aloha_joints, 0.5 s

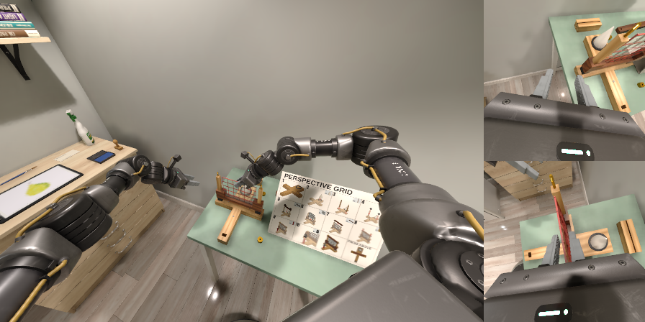R joints 84 49 -101 105 -35 -13 -88, 602 -214 981, 45 45 -77, 71 -71 0, 19. L joints 74 -1 -76 27 -51 14 -138, 727 -31 948, 24 -67 -70, -94 -34 0, 43. Torso joints 814. Base. Head -23 39. Camera 129 -34 1521, 71 -30 -63, -39 -92 0
[1.285, -0.012, -1.321, 0.478, -0.886, 0.246, -2.401, 0.39, 1.459, 0.854, -1.771, 1.830, -0.610, -0.228, -1.528, 0.18, 0.814, 0.000, 0.000, 0.000, -0.398, 0.683]

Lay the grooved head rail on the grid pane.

[1.287, -0.017, -1.326, 0.467, -0.885, 0.252, -2.401, 0.39, 1.633, 0.875, -1.759, 1.695, -0.866, 0.012, -1.562, 0.49, 0.814, 0.000, 0.000, 0.000, -0.398, 0.683]
